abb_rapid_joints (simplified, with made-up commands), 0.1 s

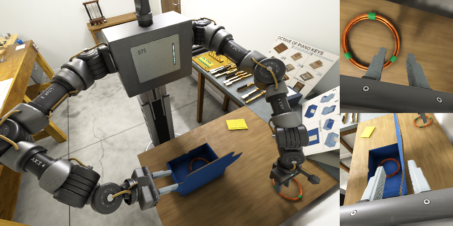R joints 90 50 -110 97 -20 35 -116, 548 -167 1085, 1 87 -50, 100 -2 -2, 41. L joints 82 13 -125 44 -44 8 -49, 723 260 875, 29 -1 -96, -1 -100 0, 36. Torso joints 841. Base. Camera 752 -210 1632, -64 24 -73, 44 89 -10
T_ROB_R: MoveAbsJ [90.3,50.0,-110.0,96.6,-19.7,35.3,-115.8], v10, fine, tool0;
T_ROB_R: g_MoveTo 40.5;
T_ROB_L: MoveAbsJ [81.6,13.3,-124.6,44.3,-43.9,8.1,-48.6], v10, fine, tool0;
T_ROB_L: g_MoveTo 35.9;
Set_torso [841.2];
Set_base [0.0,0.0,0.0];

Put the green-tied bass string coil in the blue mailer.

T_ROB_L: MoveAbsJ [78.2,9.6,-126.3,35.0,-42.2,12.1,-50.4], v400, fine, tool0;
Set_base [-0.1,0.0,0.0];
